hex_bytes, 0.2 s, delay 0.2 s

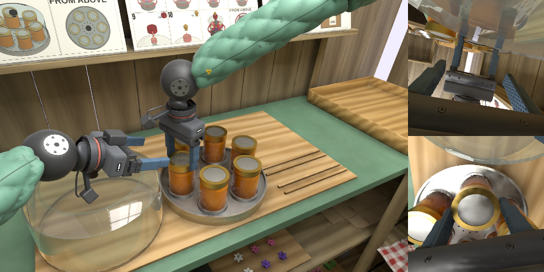R -44 428 562, -1 100 -1, -74 0 67, 71. L -109 366 505, 70 38 60, -65 0 76, 92. Base. Camera 559, 2 54 84, 100 -3 0

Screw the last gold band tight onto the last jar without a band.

7FA80B6597F980D5D6790805806801800800800297800800800
